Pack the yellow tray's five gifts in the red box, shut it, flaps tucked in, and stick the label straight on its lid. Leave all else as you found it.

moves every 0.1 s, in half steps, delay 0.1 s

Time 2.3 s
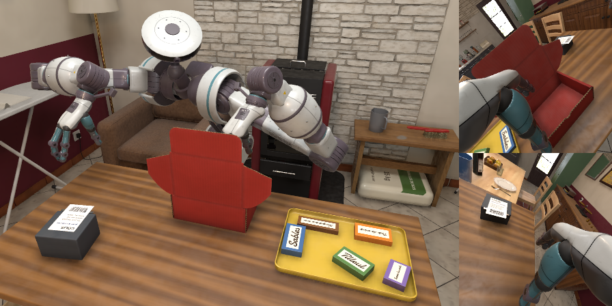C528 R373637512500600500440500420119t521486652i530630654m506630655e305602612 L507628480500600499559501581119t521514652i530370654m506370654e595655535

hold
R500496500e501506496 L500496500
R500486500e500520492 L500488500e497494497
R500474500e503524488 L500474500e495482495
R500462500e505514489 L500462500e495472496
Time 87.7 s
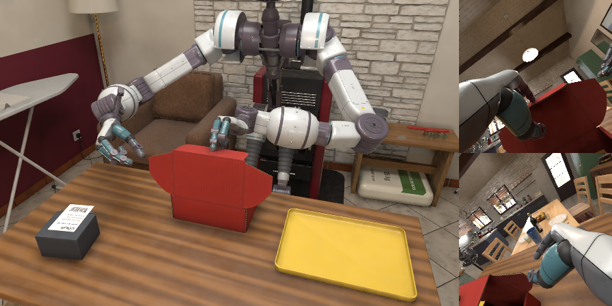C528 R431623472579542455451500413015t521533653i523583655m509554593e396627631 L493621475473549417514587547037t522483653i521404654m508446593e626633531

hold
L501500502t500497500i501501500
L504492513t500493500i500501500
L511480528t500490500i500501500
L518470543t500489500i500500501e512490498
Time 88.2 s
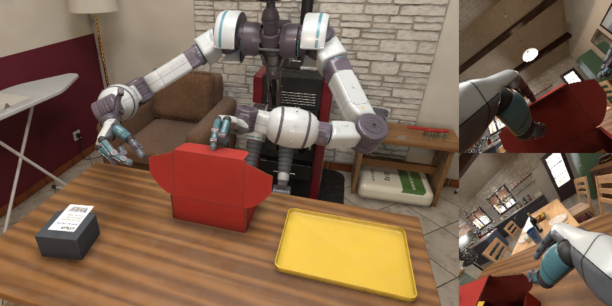C528 R431624471579542455451500413015t521533653i523583655m509554593e396627631 L493620477473549417514587547034t522478653i521402654m508446593e627634531

L530464541505502503500t500501500i501502500
L545468528513504506500t500500499i501507499m500500498
L564482505524508515500t500500499i501508499m500501496
L580492481535512523500t500494499i500509499e604472523
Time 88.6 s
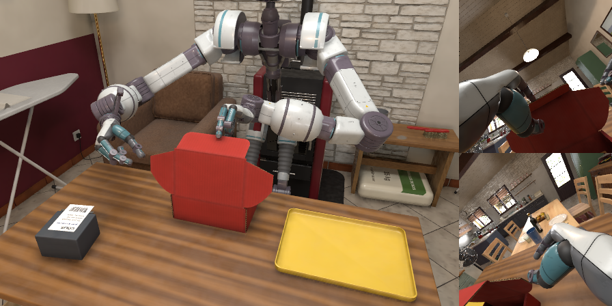C528 R430624472579542455451500413015t521533653i523583655m509554593e397626631 L500614484470553421513585552028t522474653i522405654m508446592e635631532

L593498464540514527500t500494499i500508499m500500496e626458531
L600500459541516529500t500494499i500507499m501500496e635448541
L600504459541516531500t500498500i500503500m501500496e634446550
L597502456543516530500i500502500m500499498e627438554
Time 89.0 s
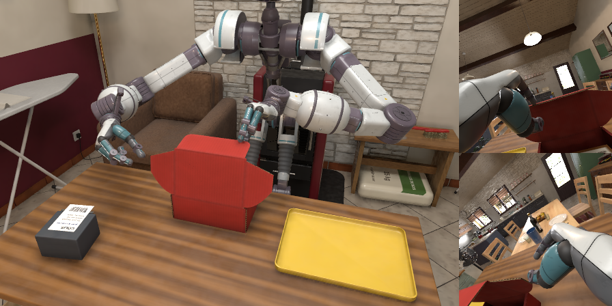C528 R431624471579542455451500413015t521533653i523583655m509554593e397627631 L517614479452564440505570571018t522467652i522413654m509446586e660622540

L592504452543516530500t500499500i500502500e611434553
L583508446543516530500t500497500i500503500e596436549
L575516434543516530500t500496500i500504500e576440541
L571516419541516531500t500502501i500498501m500500508e555442528
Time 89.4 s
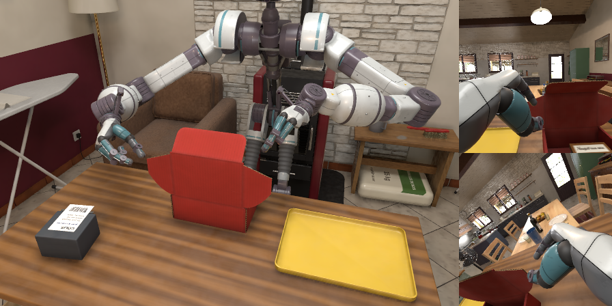C528 R431624472579542455451500413015t521533653i523583655m509554593e396627631 L532615472436567462501550587016t522466652i523415654m509445585e676613548

L562520413538514528500t500502501i500501501
L549522417535512524500t500499500i500502500m500500505
L536518423530512522500t500501500i499500500m500500502
L524518431526510521500t499500500i500501500
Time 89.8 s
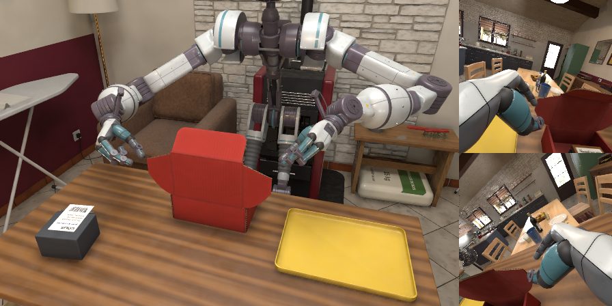C528 R431624471579542455451500413015t521533653i523583655m509554593e396627631 L544618456420558489504523597014t522466653i523417654m509446592e684600550

L510518438523508518500t500502501
L497516444521506514500i500501500
L489514445521506512500
L477516449519506513500e454526467
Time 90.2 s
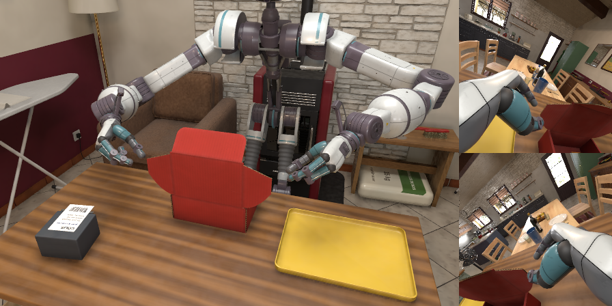C528 R431624471579542455451500413015t521533653i523583655m509554593e396627631 L545621444413549503508508599016t522468653i523417655m509446593e679596544

L470516459516506512500
L478510478
L493502492503500503500
L502498499
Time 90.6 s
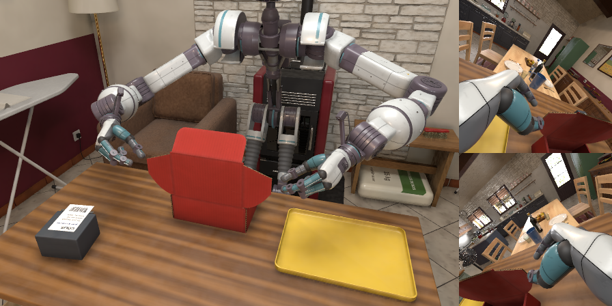C528 R430624471579542455451500413015t521533653i523583655m509554593e397626631 L540623438410543511512500599016t522468654i523417655m509446593e672601540

hold
L500500500
R510502497 L490500503500498500500
R522502497 L478498509498496501500
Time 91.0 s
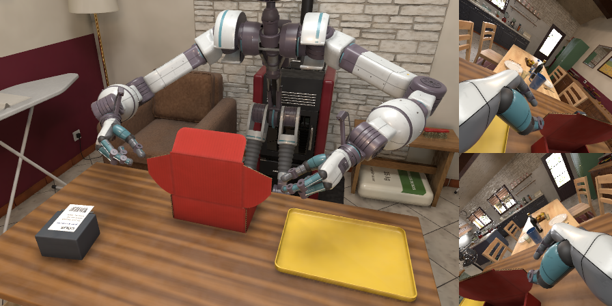C528 R431624471579542455451500413015t521533653i523583655m509554593e397627631 L541623438410542510511500599016t522468654i523417655m509446593e673601540

R538502494 L463494516
R543500490 L456496518500498500500
R546502487 L452496515500498500500
R544500486 L454500515
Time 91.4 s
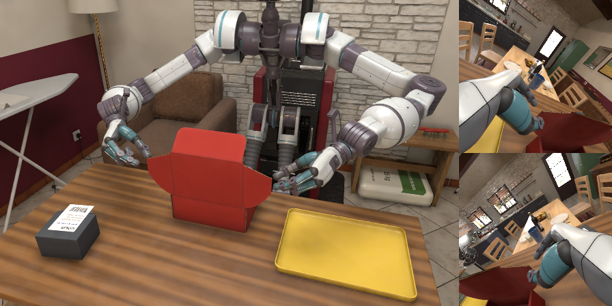C528 R437624470579542455451500413015t521533653i523583655m509554593e398628630 L535622440410542508509500600016t522468654i523417655m509446593e671600538

R538502488 L463500510e484500488
R529498491 L471500509
R518498496 L483500505
R508500499
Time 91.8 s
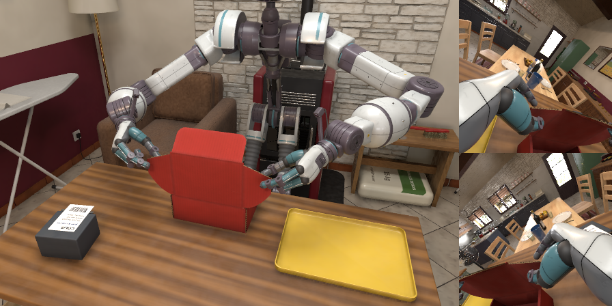C528 R444624468579542455451500413015t521533653i523583655m509554593e400629627 L527622442410542508509501600016t522468654i523417655m509446593e668600536

L500498500
hold
L500500500
hold
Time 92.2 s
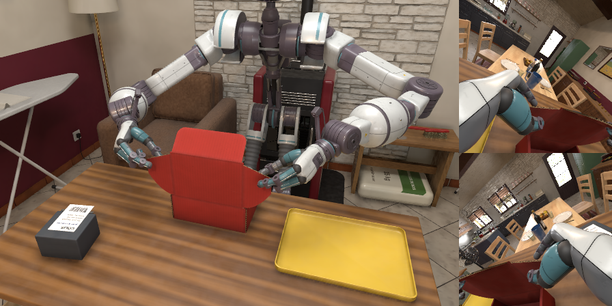C528 R445624468579542455451500413015t521533653i523583655m509554593e400629626 L526622443410542508509500600016t522468654i523417655m509446593e667601536

hold
L501500502
hold
R502498499
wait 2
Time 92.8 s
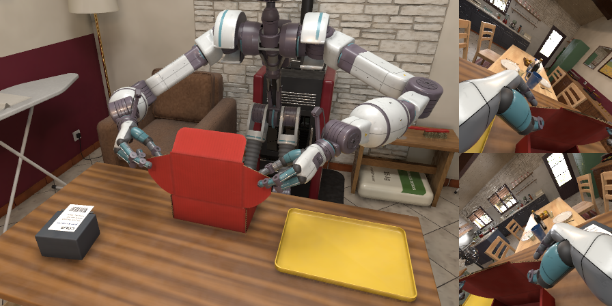C528 R445624468579542455451500413015t521533653i523583655m509554593e400629626 L526622443410542508509500600016t522468654i523417655m509446593e667601536

hold
Rt500502500i500498500 Lt500497500i500502500
Rt500505500i500496500 Lt500494499i501504500
hold
Rt500504500i501496500 Lt499495500i500504500
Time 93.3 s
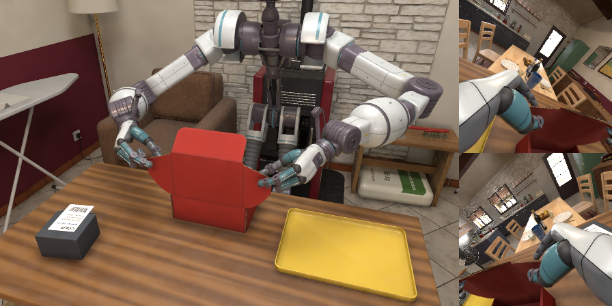C528 R446624468579542455451500413010t521537653i523580655m509554593e400629626 L526622443410542508509500600010t522463653i524420655m509446593e667601536

Rt500504500i501496500 Li500504500
Ri501496500 Lt500497500i500504500
Rt500504500i500496500 Lt500496500i500504500
Rt500504500i500496500 Lt500496500i500504500
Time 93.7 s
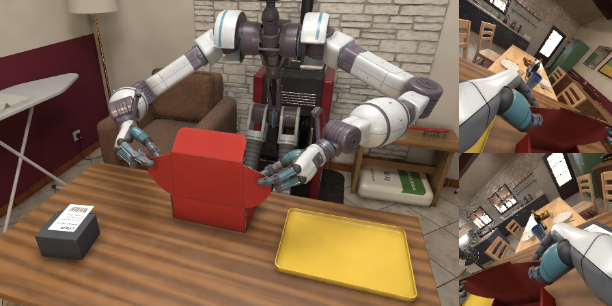C528 R446624468579542455451500413003t522541653i524576655m509554593e400629626 L526622443410542508509500600004t521459653i524425655m509446593e667601536

Rt500504500i500496500 Lt500496500i501504500
Rt500504500i501496500 Lt500496500i501505500
Rt500504500i501496500 Lt500496500i501504500
Rt499504500i500496500 Lt500496500i500504500
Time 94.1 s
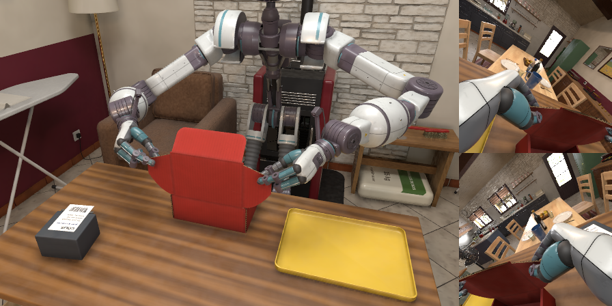C528 R446624468579542455451500413000t522546653i525571655m509554593e400629626 L526622443410542508509500600000t521454653i525430655m509446593e667601536

Rt499504500i500496500 Lt500496500i500505500
Ri500495500 Lt500496500i500504500
Rt501504498i501496498m500500499 Lt500496498i501505498m500500499
R500502500t501511496i502489496m500500496 L500500500t501489496i502511495m500500496
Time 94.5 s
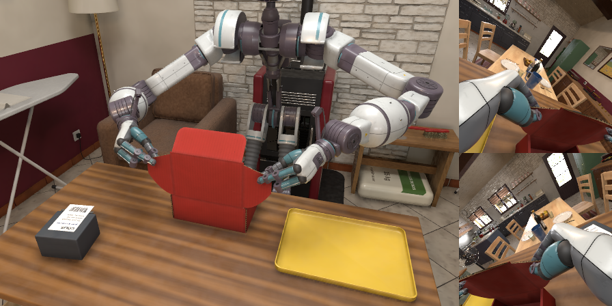C528 R445624468579542455451500413000t521548653i525568655m509554593e400629626 L526622443410542508509500600000t521452654i525432656m509446593e667601536

Rt502518493i503483493 Lt502482493i503517492
Ri503484493m500500496 Li503517493m500500496
R499500503501502502500t502518493i503483493m500500496 L501500504499498498500m500500496
R503500510501510502500m500500496 L503500510501492497500m500500496
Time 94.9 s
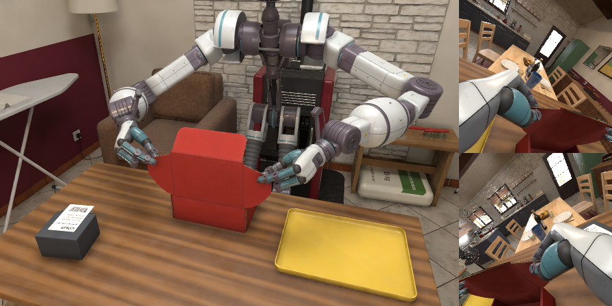C528 R446624468579542455451500413000t522549653i525566654m509554588e400629626 L526622443410542508509500600000t522451653i525433654m509446588e667601536

R508502518501518502500t502517494m500500496 L502500520502484499500m500500496e511524515
R515502527500526500500m500500496 L501502529500474500500m500500496e510548524
R518504530500532500500 L500502534500468500500
R524504528498536501500m500500496e532560521 L496502535500466500500m500500496
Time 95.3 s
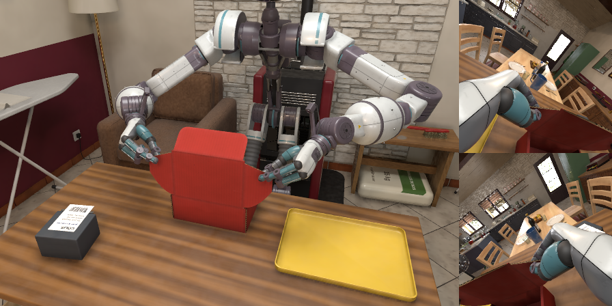C528 R447624471572543445439500421000t521550652i525567654m509554583e400632630 L527623447410543496496500600000t521450652i525433654m509445583e669606539

R527504525498538501500 L491502537500464500500
R531502524500536500500 L487500538498464501500
R534502521500536500500m500501498 L481500540499464503500m500499498
R537502518500536500500 L477502539499464503500
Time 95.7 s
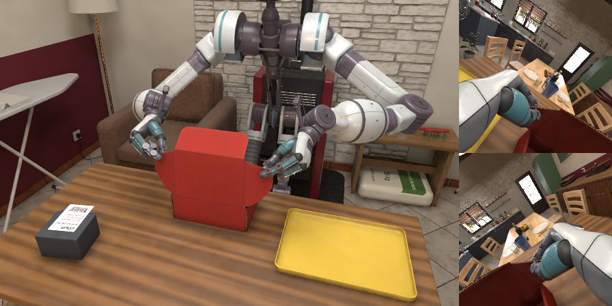C528 R450624476556543429421500438000t521551652i525567655m509555580e407644634 L527623452414543474471500596000t520449652i525432655m509445580e667620543

R540506514500538500500 L470504539500464500500e439556492
R542504512500538500500 L469502535500464500500e430550485
R543506509500536500500e576552457 L466502532500464500500e421548483
R544506505500536500500e579546452 L466506530500464500500e410552483
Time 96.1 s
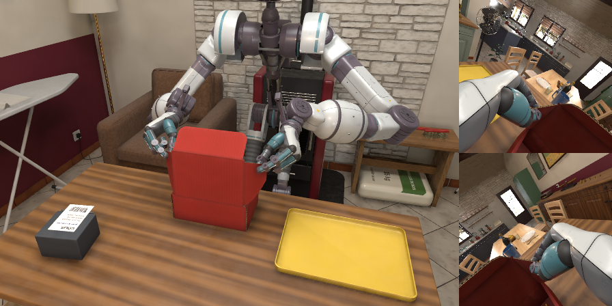C528 R456624479535542417408499461000t522550653i525567655m509556579e421657629 L524623458422542453448500586000t521450652i525432655m509444578e657630543

R542506501502538499500e583540446 L463504529499462498500e400548482
R544508499502538499500e588536440 L462506527501462497500e393544480
R542510499502536499500e583528444 L462506527501464497500e396536483
R537516503502528499500e566522462 L471510526502472499500e419528490
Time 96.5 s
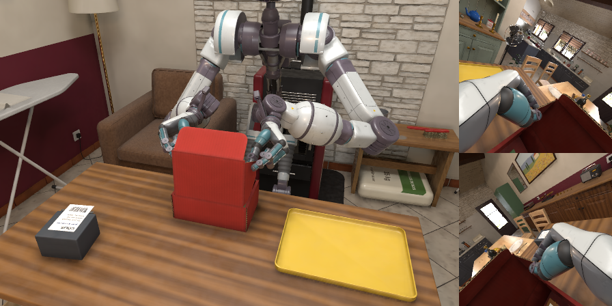C528 R463625480511542410401500488000t523549653i525567655m509556578e441667617 L519624463439542433426500567000t522451653i525432655m509444578e635641539

R528520508503518501500 L479514528500482500500
R521524514503508501500 L490520526
R516528516 L493524525
R512530517 L497526522
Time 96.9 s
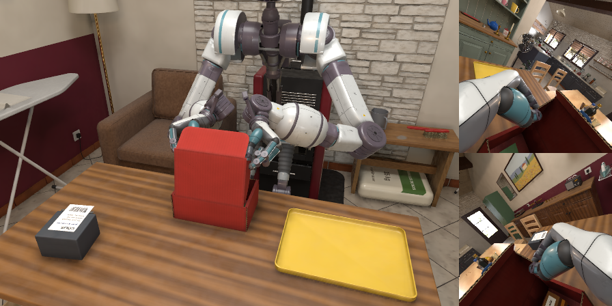C528 R466627483502542409400499498000t523548653i525567655m509556578e447670617 L518626467446541427420500560000t522452653i525432655m509444578e629645540

R511532515 L498528521
R511534513 L498530520
R511534513e495508523 L497532518e511506509
R507534510 L497532516
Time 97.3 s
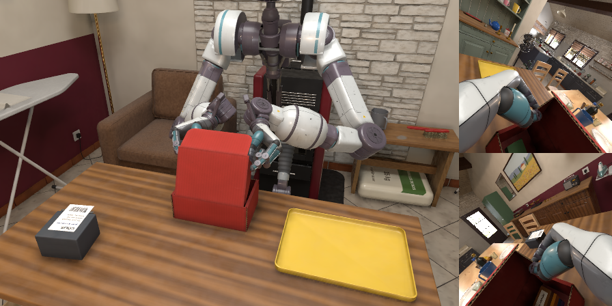C528 R468632487502541409400499498000t523548653i525567655m509556578e447672622 L519630471446541427420500560000t522452653i525432655m509444578e631648543

R507536508 L498534513503504497500
R507538508504496499500 L498536513
R507536508t499518493 L498534513
R506536506502496499500 L497534511502506499500
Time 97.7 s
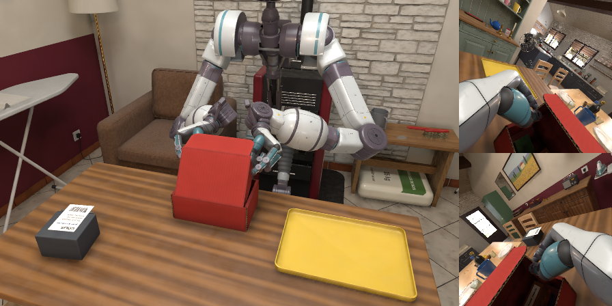C528 R468637490502542409400499497000t523548653i525567654m509556578e446674627 L520636474446541427420500560000t522452653i525432655m509444578e634650546

R506536504e495504523 L497536509e514504510
R506538504 L497536509e513504508
R505534503 L496534508e509504508
R504534501504496499500 L496532506504504499500
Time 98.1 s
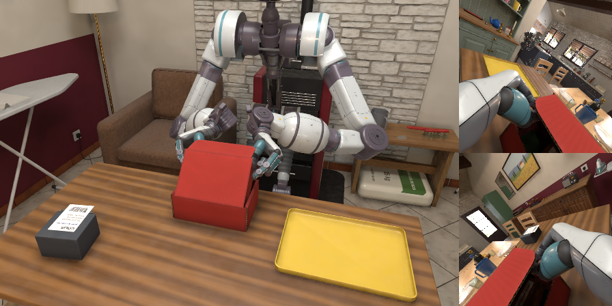C528 R469643492503541409400499497000t522548653i525567654m509556578e446675632 L521642476445541428421500561000t522452653i525432655m509444578e636651548

R504524499 L497524503
hold
R503512497 L494510502
hold
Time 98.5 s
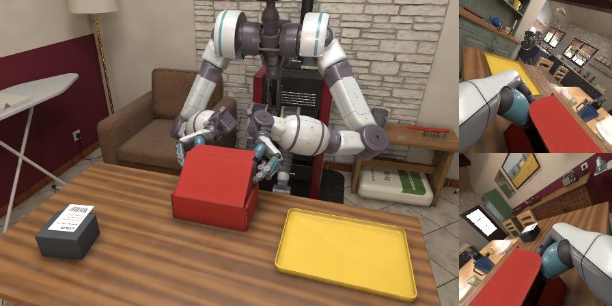C528 R469645493503542409400500496000t522548653i525567654m509556578e446676633 L521644477444541428421500561000t522452653i525432655m509444578e637652549

hold
Ri503484494 Li503517494
R503506495t500509497i501492497 Lt501492497i502508497
R503504495t500499500i499500500 L494504500t500501500i500501500
Ri500501500 L494502500i500499500
R504502499 L494500502
R507500508t500499500i500501500 L499500511t500500499i500499500
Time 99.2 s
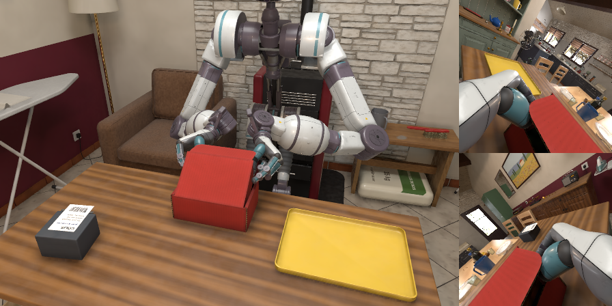C528 R469646493504542409400500496000t522546653i525569655m509556578e446676633 L521644477444542428421500561000t522454654i525430655m509444578e637652549

R511496522 L504498524t500501500
R514494537t499495500i499504499m500500502e495504523 L508494539t500506500i499496499m500500502e511502507
R513490548501498502500t500492500i499509499m500499506e487500531 L515488548501502497500t499509500i498491499m500501506e517498507
R494488546503488503500t500490500i498514499m500499505e459488543 L529478537499508492500t500511500i498486499m500501505e540480502
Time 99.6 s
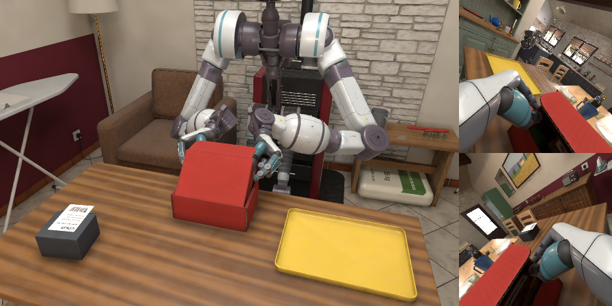C528 R471645498504543410400500495001t522543653i524573655m509555580e445676637 L522643482444542429421500562001t522457653i524427655m509445580e639652550

R469488535506476504500t500489500i498514500m500499508 L545468517501516483500t500511500i498486499m500501508e566458496
R435488521509462508500t500489500i499511501m500501505e407458576 L563452488502526472500t500511500i499489500m500500505e601422487
R415488509509452510500t500488500i499509501m500501505e399444585 L571440467501534464500t500511500i499491501m500499505e617392484
R406488494512446511500t500488500i499509500m500500503e378414577 L566430456500538460500t500511500i499491501m500500503e612378481
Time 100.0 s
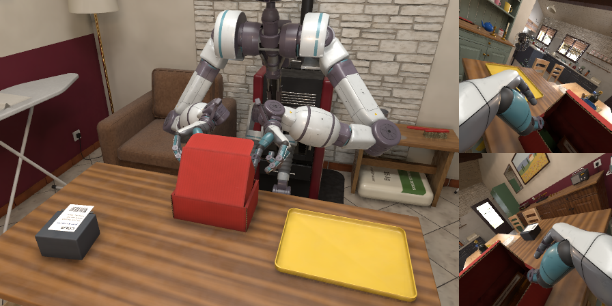C528 R466643504516546413402497481019t521531653i522588654m509554588e434672646 L530637485442548435428507569020t522469653i522412654m509446588e650645549

R409488479512446511500t500490500i499508500m500500503e359380552 L547424456502538460500t500511500i499491500m500500504e586380481
R420490454512446511500m500499503e366366516 L515420462502538460500t500511500i500490500e550394473
R434496433512446511500e393376480 L488422464501538458500t500511500i500491500e519408462
R448498410511448509500e436414443 L473422467502538460500t500507500m500500501
